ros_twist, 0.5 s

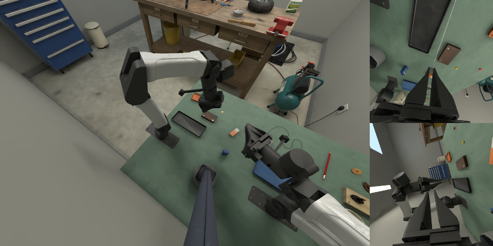R 238 -47 180, 38 92 -11, -9 -8 -99, 13. L 248 160 124, -2 -32 -95, 99 15 -7, 9. Camera -105 37 628, 41 28 -87, 56 -83 0

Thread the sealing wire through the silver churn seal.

right_twist: {linear: {x: 0.000, y: 0.000, z: 0.000}, angular: {x: 0.00, y: 0.00, z: 0.00}}
right_gripper: {position: 0.013}
left_twist: {linear: {x: -0.074, y: 0.065, z: -0.052}, angular: {x: 0.10, y: -0.13, z: -0.35}}
left_gripper: {position: 0.004}
